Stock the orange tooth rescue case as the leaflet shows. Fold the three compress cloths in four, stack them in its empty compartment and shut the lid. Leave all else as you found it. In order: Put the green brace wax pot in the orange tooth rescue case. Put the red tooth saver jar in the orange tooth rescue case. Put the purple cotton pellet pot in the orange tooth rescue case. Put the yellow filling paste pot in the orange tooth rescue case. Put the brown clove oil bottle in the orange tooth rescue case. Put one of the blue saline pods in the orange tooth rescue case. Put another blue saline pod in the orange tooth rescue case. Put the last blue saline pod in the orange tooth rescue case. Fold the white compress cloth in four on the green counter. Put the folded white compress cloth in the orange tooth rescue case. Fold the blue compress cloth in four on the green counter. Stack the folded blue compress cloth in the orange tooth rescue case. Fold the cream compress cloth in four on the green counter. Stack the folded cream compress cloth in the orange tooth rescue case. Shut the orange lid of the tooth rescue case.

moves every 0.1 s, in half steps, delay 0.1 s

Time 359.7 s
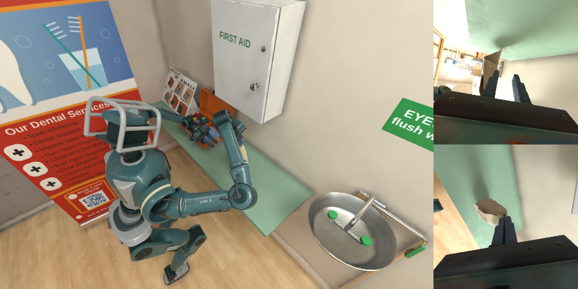C543 R523661424540587529570451551002e518647343 L492701463576543450555500584029e382677521

hold
hold
hold
hold
hold
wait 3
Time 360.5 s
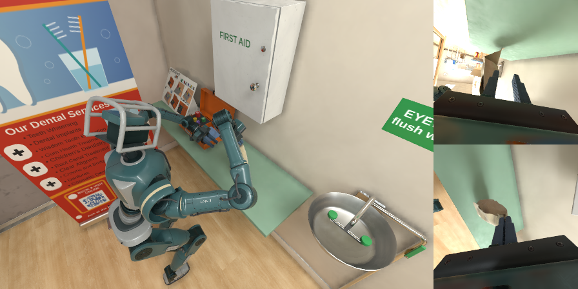C543 R523661424540587529570451551002e518647343 L492701463576543450555500584029e382677521

hold
hold
hold
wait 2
L502502494498502499500
L503506485497504498500
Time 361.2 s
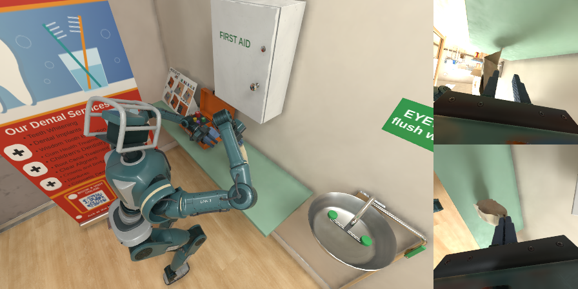C543 R523661424540587529570451551002e518647343 L492701463576543450555500584029e383677521

L506510473498506496500
L511514462496508495496
L516516451494512494500
L518516445494514494497
L519514443496514492500
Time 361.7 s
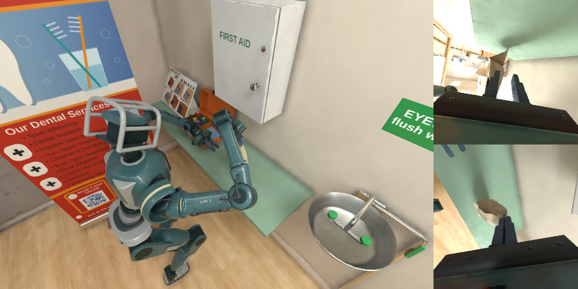C543 R523661424540587529570451551002e518647343 L495704453573538443561501579023e390682520

L522512442494512491500
L525512445493512493500e546526485
L527510446494512494500
L527508446496512495500
L527508448496510495497
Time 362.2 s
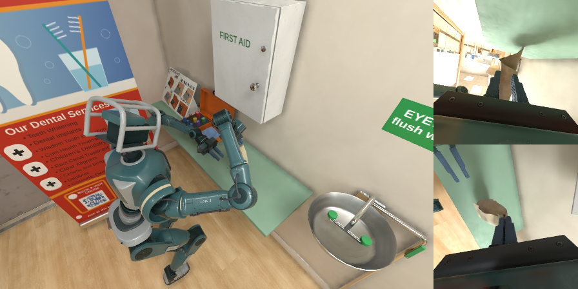C543 R523661424540587529570451551002e518647343 L501707439568530433570500571023e403689516

L527506453496508495500
L522504460495508497500
L517500471
L511500483498502499500
L506500492
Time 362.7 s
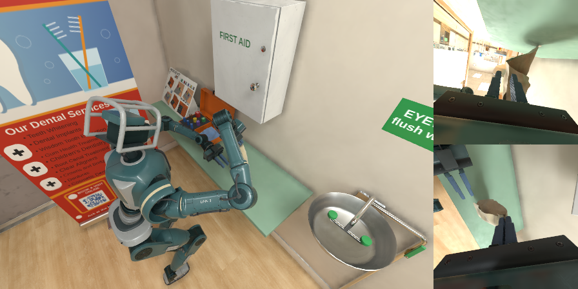C543 R523661424540587529570451551002e518647343 L507708428564526428575500566020e411695511

hold
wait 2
L500500500
L503502499
L507504497
L511506495
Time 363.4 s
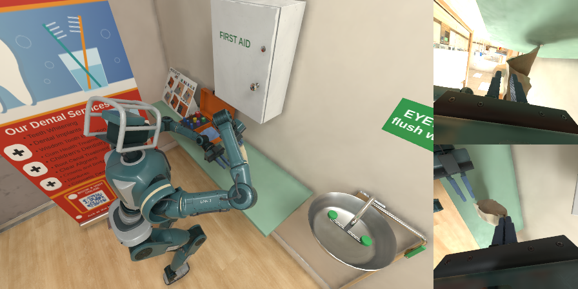C543 R523661424540587529570451551002e518647343 L508709427564525427575500566020e412695510

L510506492
L511506491
L513506492
L512506489e514496493
L511506488e513494494
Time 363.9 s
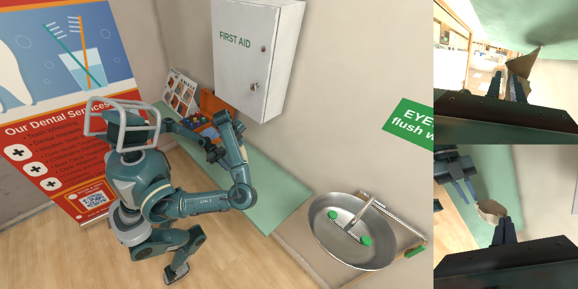C543 R523661424540587529570451551002e518647343 L511710425564525427575501566020e415696508

L512504489
L511504488
L510502485
L509504487
L509504487
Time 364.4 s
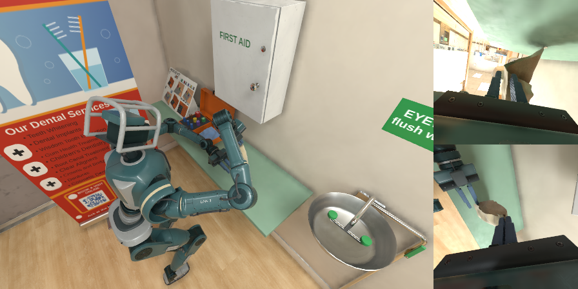C543 R523661424540587529570451551002e518647343 L514711421564525427575500566020e419696506

L508504488
L507502490
L506502492
L503502495
hold
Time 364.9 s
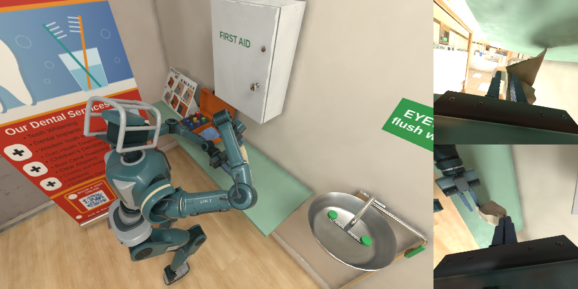C543 R523661424540587529570451551002e518647343 L516712419564525427575500566020e421695504

hold
hold
hold
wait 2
L499500502
L497498505500500500480
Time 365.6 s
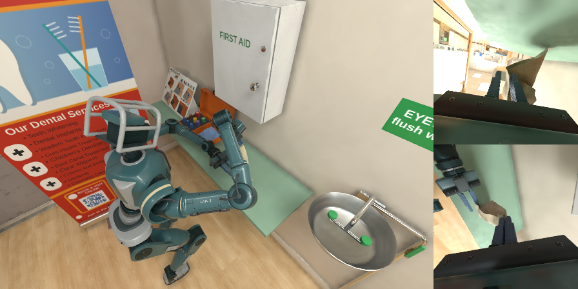C543 R523661424540587529570451551002e518647343 L516712419564525427575500566020e421696504

L498498506
hold
hold
hold
hold
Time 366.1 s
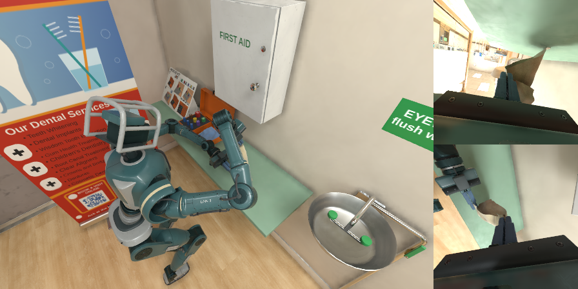C543 R523661424540587529570451551002e518647343 L516712420564525427575500566002e421696505

hold
hold
hold
hold
hold
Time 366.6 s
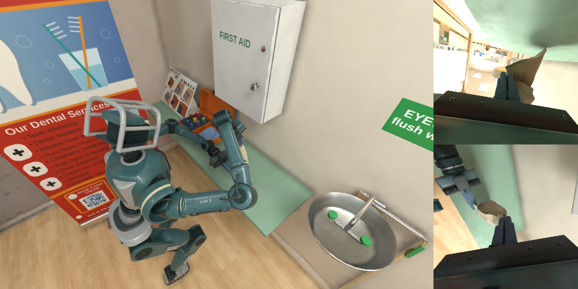C543 R523661424540587529570451551002e518647343 L516712420564525427575500566002e421696505

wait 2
R500500500502504501500 L498500503503500499500
R500500500503508502500 L497498505
R500498500507514504500 L494496508506496499500
R500498500510520507500 L491494513508494498500
R498498499512526508500 L491492518514494497500
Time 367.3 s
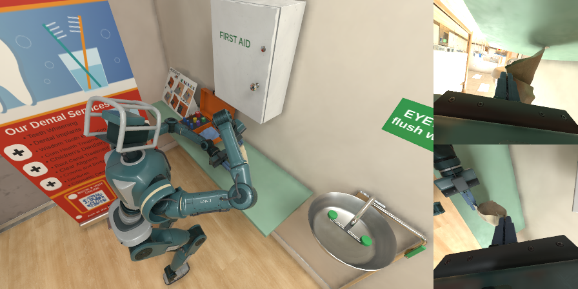C543 R523661424540587529574451546002e518647343 L515711421565527429574499567002e420693506

R498498499513530509500 L488492518514494497500
R500498500515532510500 L488490518514494497500
R500498500515532510500 L487488520514492497500e482494512
R500500500515530510500 L487486520514492497500
R498500499515530510500 L489486519514492497500
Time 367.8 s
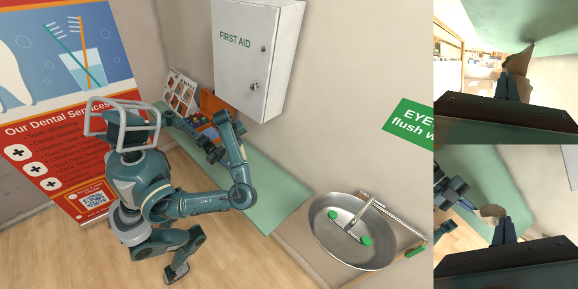C543 R523661424540587529588455515002e518647343 L511708426570534437569487571002e417683510

R498500499515532510500 L489488519512494496500
R500500500515532510500 L489486519512494496500
R500498500515532510500 L489484519514492497500
R499498497515532510500 L488484518514492497500
R499500497515530510500 L488484518514492497500
